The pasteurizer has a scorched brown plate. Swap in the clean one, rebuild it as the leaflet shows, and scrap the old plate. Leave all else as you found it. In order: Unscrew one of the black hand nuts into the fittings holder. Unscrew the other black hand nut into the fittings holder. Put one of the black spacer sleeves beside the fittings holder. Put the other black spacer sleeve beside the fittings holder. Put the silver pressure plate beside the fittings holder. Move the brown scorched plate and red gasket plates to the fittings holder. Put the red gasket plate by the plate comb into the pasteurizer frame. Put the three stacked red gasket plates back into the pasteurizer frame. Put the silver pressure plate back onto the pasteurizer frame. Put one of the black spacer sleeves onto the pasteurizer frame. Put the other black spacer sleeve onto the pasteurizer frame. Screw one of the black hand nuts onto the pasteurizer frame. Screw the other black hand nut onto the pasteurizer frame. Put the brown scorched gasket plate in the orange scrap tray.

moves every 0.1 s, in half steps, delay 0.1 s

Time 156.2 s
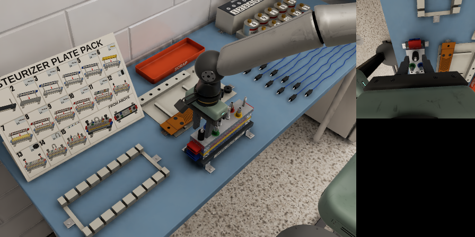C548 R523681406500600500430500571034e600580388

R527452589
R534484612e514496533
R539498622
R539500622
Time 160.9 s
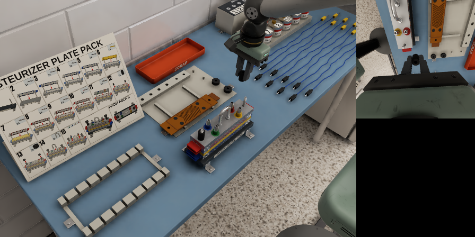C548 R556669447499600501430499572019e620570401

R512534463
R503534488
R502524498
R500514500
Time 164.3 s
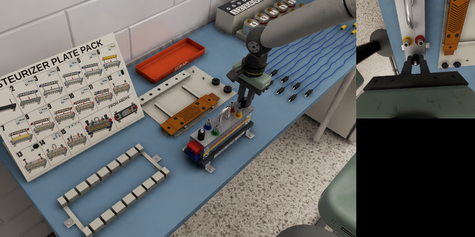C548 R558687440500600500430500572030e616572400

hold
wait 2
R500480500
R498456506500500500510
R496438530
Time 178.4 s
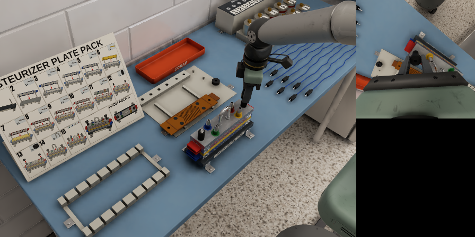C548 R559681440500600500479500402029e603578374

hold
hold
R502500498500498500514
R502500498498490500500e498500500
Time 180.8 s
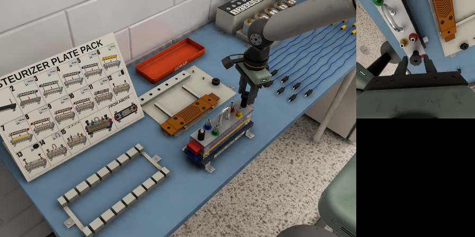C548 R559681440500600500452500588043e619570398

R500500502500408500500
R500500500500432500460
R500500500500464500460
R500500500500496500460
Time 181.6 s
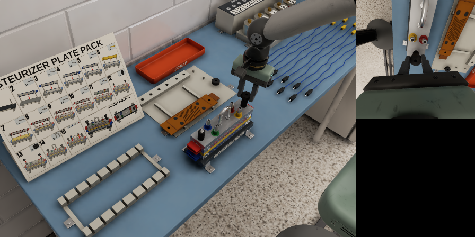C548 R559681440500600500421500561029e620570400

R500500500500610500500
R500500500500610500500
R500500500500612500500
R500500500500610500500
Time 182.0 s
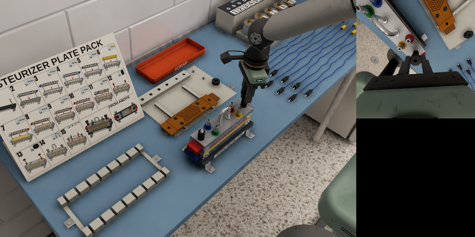C548 R559681440500600500495500600029e618570396

R500500500500610500500
R500500500500612500500
R500500500500612498500e483504477
R500500500500610498500
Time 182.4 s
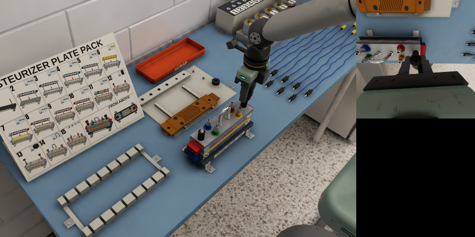C548 R559681440500600500572500569029e616571393

R500500500500610500500
R500500500500610500500
R500500500500612498500
R500500500500612498500e478512471
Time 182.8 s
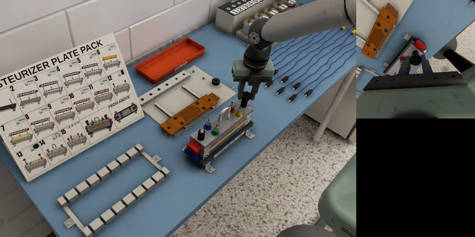C548 R559681440499600500600501491029e613572388

R500500500500610500500
R500502500500610500500
R500502500500610500500
R500502500498610500500e472518465
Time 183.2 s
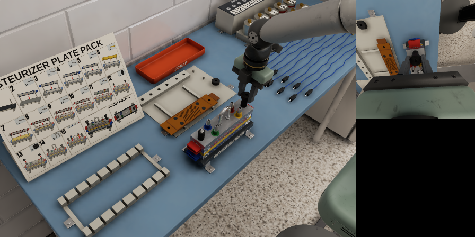C548 R559681440500600500558501419029e608574382

R500502500498612500500
R500502500500604500500
R500500500500562500500
R500500500500520500500
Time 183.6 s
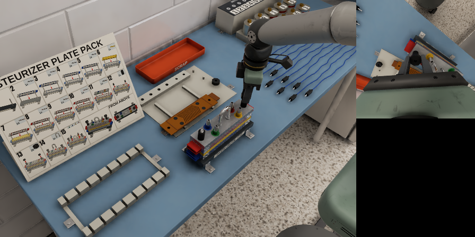C548 R559681440500600501479500402029e602578374

hold
hold
R500500500500500500514
R500500500500490500500
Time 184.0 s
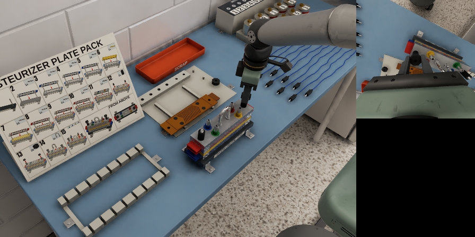C548 R559681440500600501470500405029e602579373

R500500500500450500500
R502500500498408500500
R502500500500390500500
R500500500500384500500
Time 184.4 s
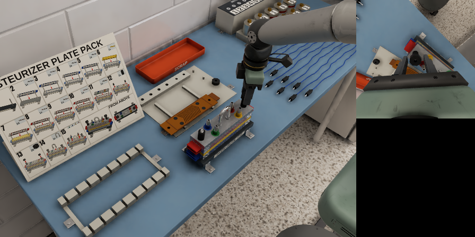C548 R559682440500600500507500400043e605577377

R500500500500384500500
R500500502500384500500
R500500498500384500500e515492523
R500500500500386500500
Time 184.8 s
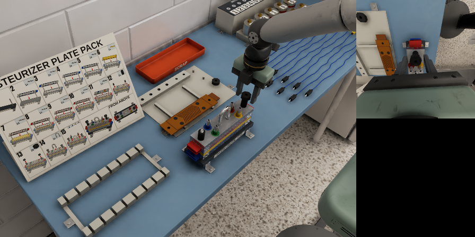C548 R559682440500600500582500443043e610573385

R500500500500386500500
R500500500500384500500
R500500500500384500500
R500500500500384500500
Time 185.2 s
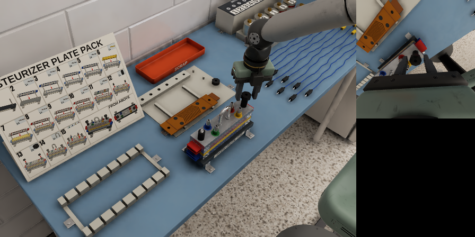C548 R559682440500600500596500528043e614572390

R500500500500384500500
R500500500500384500500
R500500500500386500500e507498514
R500500500500386500500
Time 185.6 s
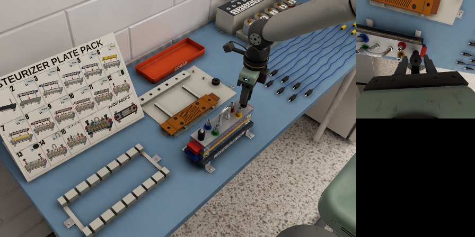C548 R559682440500600500538500593043e617571395

R500500500500384500500
R500498502500384500500
R500500500500384500500
R500500500500388500500
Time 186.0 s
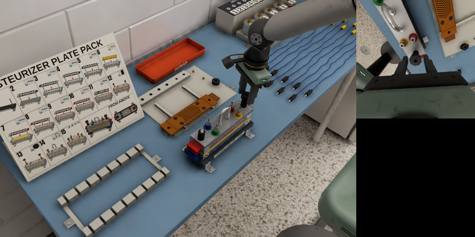C548 R559681440500600500452500588043e619570398

R500500500500408500500
R500500500500432500460
R500500500500462500460
R500500500500496500470
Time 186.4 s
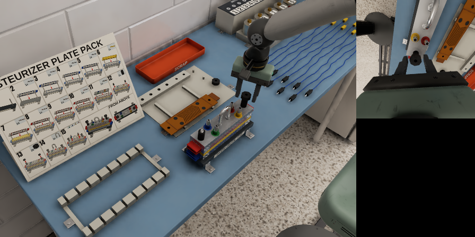C548 R559682440500600500406500535030e621570401

R500500500500546500500
R500500500500590500500e489502481
R500500500500610500500
R500500500500612500500
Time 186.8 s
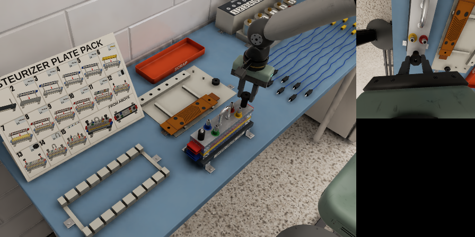C548 R559682440500600500421500562029e620570400

R500500500500610500500
R500500500500610500500
R500500500500610500500
R500500500500610500500
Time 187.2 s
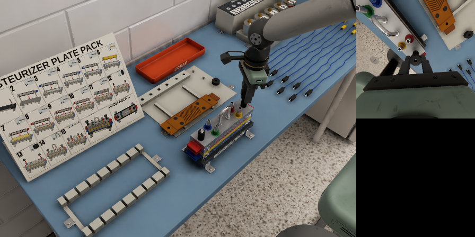C548 R559682440500600500495500600029e618570396

R500500500500612500500
R500500500500612500500e485504477
R500500500500610500500
R500500500500610500500
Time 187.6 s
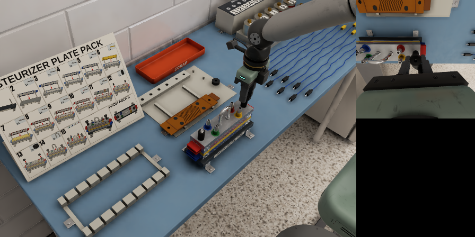C548 R559682440500600500572500569029e615571392

R500500500500612500500
R500500500500612500500
R500500500500610500500
R500500500500610500500e478510471
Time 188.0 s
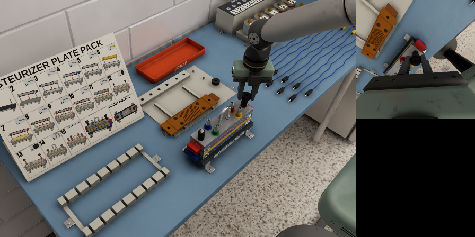C548 R559682440500600500600500490029e612572388

R500502500500610500500
R500502500500610500500
R500502500500612500500
R500502500500612500500
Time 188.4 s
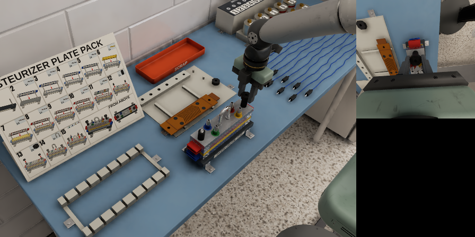C548 R559682440500600500558500419029e608574382

R500502500500610500500
R500502500500602500500e472524463
R500500500500564500500
hold
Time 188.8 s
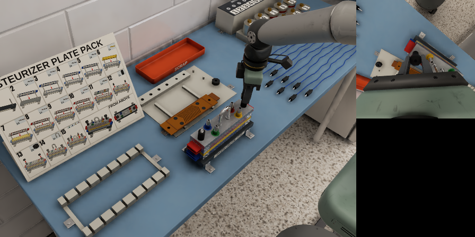C548 R559682440500600500479500402029e602578374

hold
R500500500500500500500
hold
R500500500500500500514
hold
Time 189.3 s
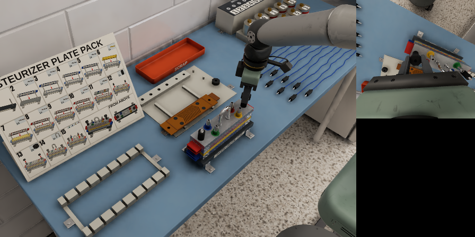C548 R559682440500600500470500405029e602579373

R500500500500490500500
R500500500500450500500
R500500500500408500500
R502500500500388500500
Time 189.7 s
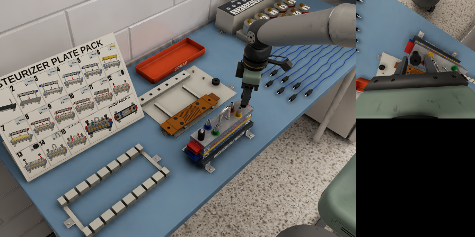C548 R558682440500600500486500401043e603578375

R500500500500384500500
R500500500498384500500
R500500500498384500500
R500500500500386500500
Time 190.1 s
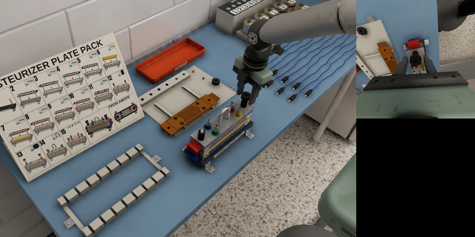C548 R559682440500600500568500426043e609574383

R500500500500386500500e515492521
R500500500500384500500
R500500500500384500500
R502500500500384500500
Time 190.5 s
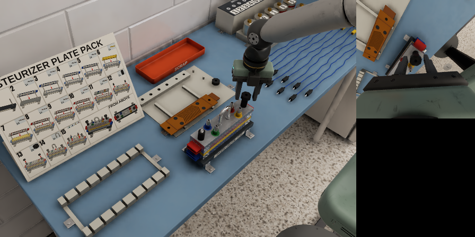C548 R559682440500600500600500506043e613572389

R500500500500386500500
R500500500500386500500
R500500500500384500500
R500500500500384500500e507498514
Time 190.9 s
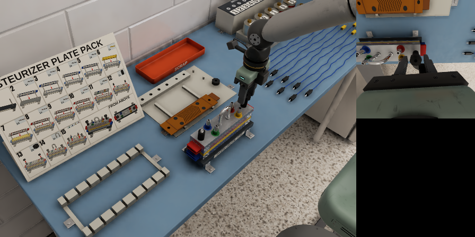C548 R559682440500600500558500582043e616571394

R500500500500384500500
R500500500500386500500
R500500502500386500500
R500500500500384500500
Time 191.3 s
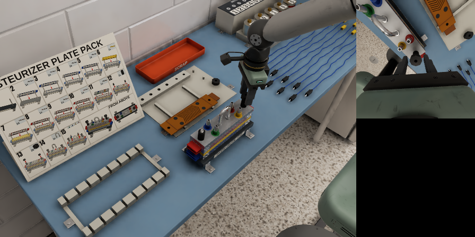C548 R559682440500600500473500596043e619570397

R500500500500388500500
R500500500500408500500
R500500500500432500460
R500500500500462500460
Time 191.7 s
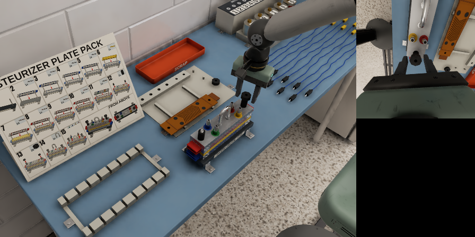C548 R559682440500600500411500546043e621570401

R500500500500496500469
R500500500500546500500
R500500500500590500500e489502481
R500500500500608500500
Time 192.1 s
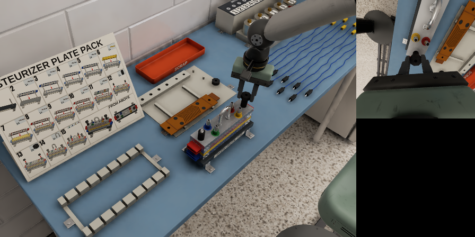C548 R559682440500600500410500544029e621570401

R500500500500612500500
R500500500500612500500
R500500500500610500500
R500500500500610500500
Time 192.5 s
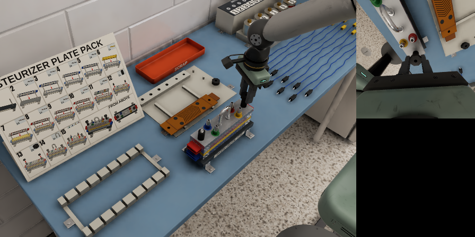C548 R559682440500600500474500597029e618570397

R500500500500612500500
R500500500500612500500
R500500500500610500500e485504477
R500500500500610500500
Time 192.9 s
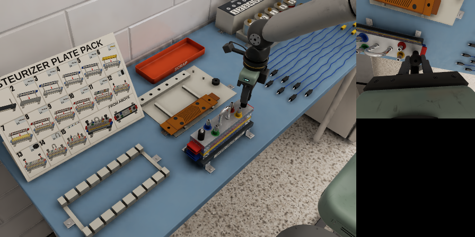C548 R559682440500600500556500583029e616571394

R500500500500612500500
R500500500500612500500
R500500500500610500500
R500500500500610500500
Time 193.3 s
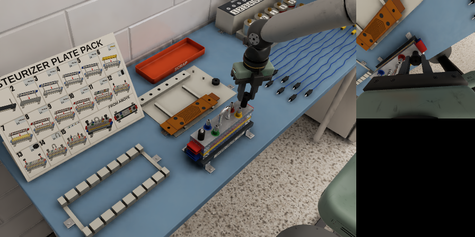C548 R559682440500600500599500512029e613572389

R500500500500612500500e480510471
R500500500500610500500
R500500500500610500500
R500500500500612500500
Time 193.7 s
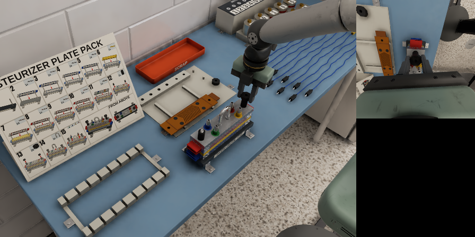C548 R559682440500600500574500433029e609574383

R500500500500612500500
R500500500500610500500e472520463
R500500500500602500500
R500500500500564500500
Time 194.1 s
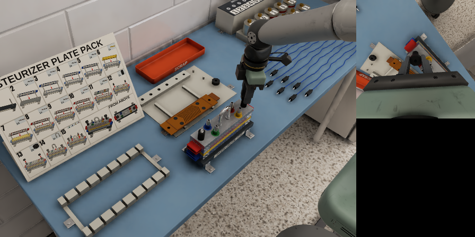C548 R559682440500600500498500400029e604577376

hold
R500500500500502500500
hold
R500500500500500500514
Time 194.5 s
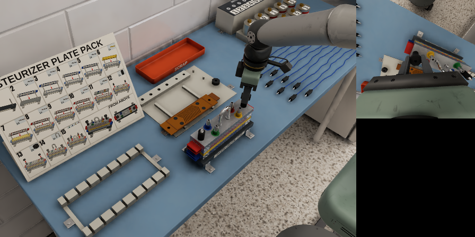C548 R559682440500600500470500405029e602579374

hold
R500500500500490500500
R500500500500450500500
R500500500500408500500
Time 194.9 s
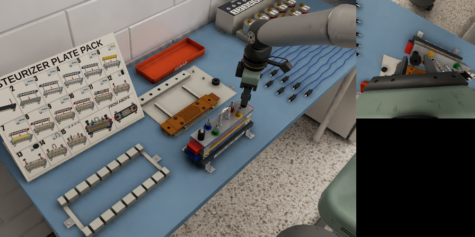C548 R559682440500600500473500404043e602579374

R502500500500388500500
R500500500500384500500
R500500500500386500500
R500500500500386500500
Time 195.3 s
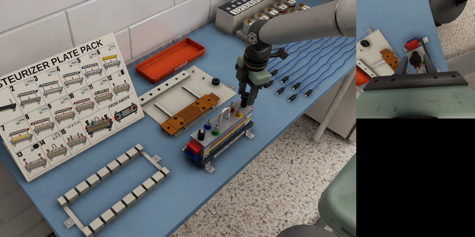C548 R559682440500600500549500413043e608575381

R500500500500384500500e515492525
R500500500500384500500
R500500498500384500500
R502498500498384500500
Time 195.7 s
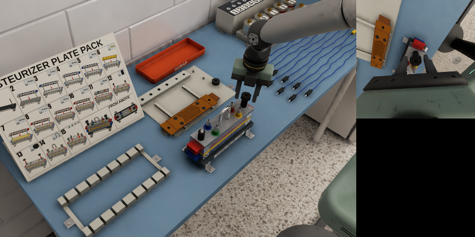C548 R559682440500600500599500484043e612572387

R500500500500386500500
R498500500500386500500
R500500500500384500500
R500500502500384500500
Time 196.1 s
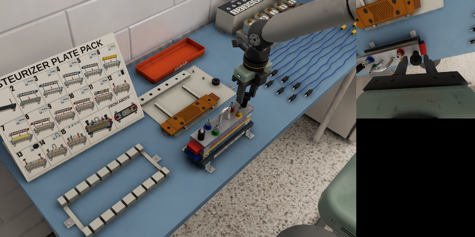C548 R559682440500600500575500567043e616571393

R500500500500384500500e507498512
R500500500500384500500
R500500500500386500500
R502500502500386500500
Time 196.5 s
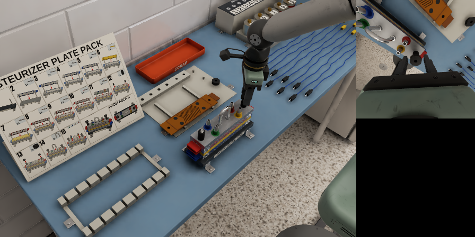C548 R558682440500600500494500600043e618571396

R500500500500384500500
R500500498500388500500
R500500500500408500500
R500500500500432500460
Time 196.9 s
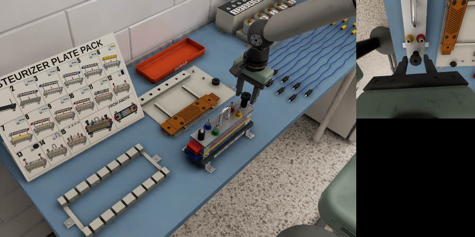C548 R559682440500600500419500559043e620570400

R500500500500462500460
R500500500500496500470
R500500500500546500500
R500500500500590500500
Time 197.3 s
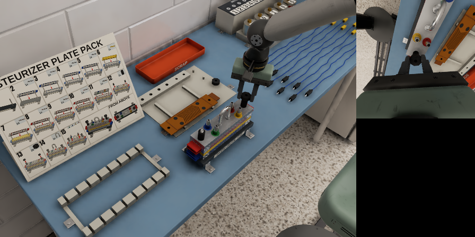C548 R559682440500600500405500532029e621570402

R500500500500606500500e489502479
R500500500500608500500
R500500500500610500500
R500500500500610500500
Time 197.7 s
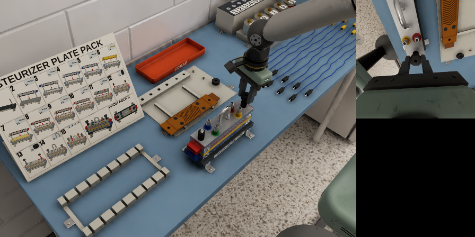C548 R559682440500600500453500588029e619571398

R500500500500610500500
R500500500500610500500
R500500500500608500500
R500500500500610500500
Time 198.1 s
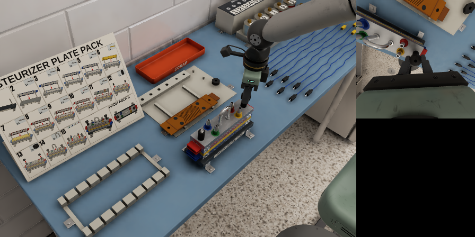C548 R559682440500600500535500594029e617571395

R500500500500610500500e483504477
R500500500500610500500
R500500500500610500500
R500500500500610500500
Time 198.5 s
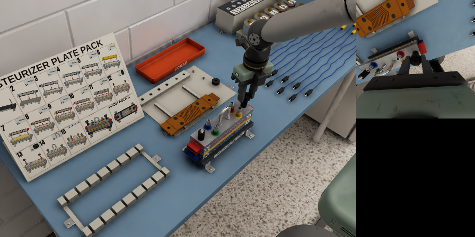C548 R559682440500600500593500536029e614572390

R500500500500610500500
R500500500500610500500
R500500500500610500500e478512469
R500500500500610500500
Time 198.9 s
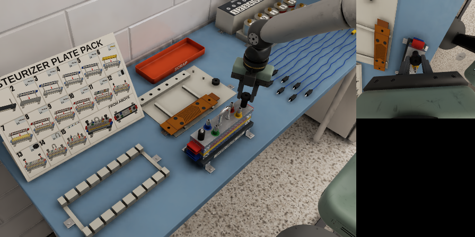C548 R559682440500600500589500454029e611573386

R500500500500610500500
R500500500500604500500
R500500500500564500500
R500500500500524500500
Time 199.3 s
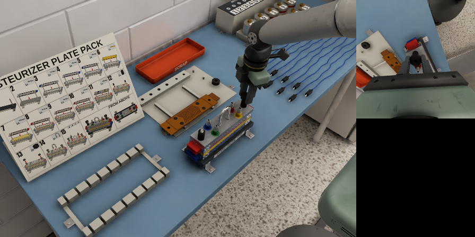C548 R559682440499600500528500404030e606576379

hold
hold
R502500500500502500514
hold
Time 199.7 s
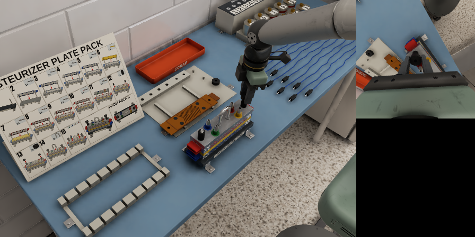C548 R558682440499600500519500402030e605576378

R500500500
hold
hold
hold
R500480502500498500500
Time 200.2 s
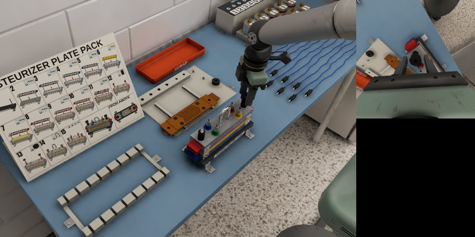C548 R559682440499600500518500402044e605576378

R498460506500488500500
R493458520500458500500
R488466539500426498500
R485480549500406498500
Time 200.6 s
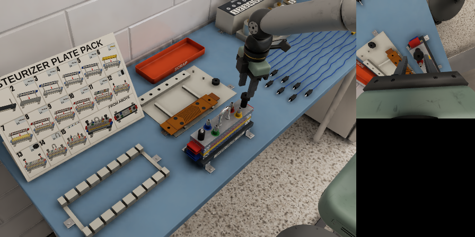C548 R558675443500600500541500409044e609574380

R485494553500398500500
R485500555500394500500
R483500553500394500500e484514545
R483500553498394500500e484516545
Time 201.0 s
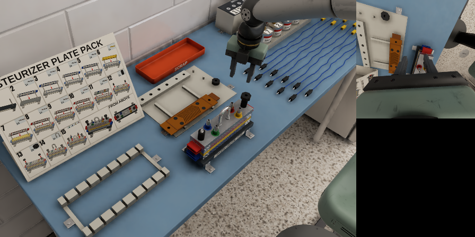C548 R554673455500600500593500464044e607575391

R483500553498394500500e489514549
R485500555500394502500e493514550
R485500553500394502500
R483502553500394500500
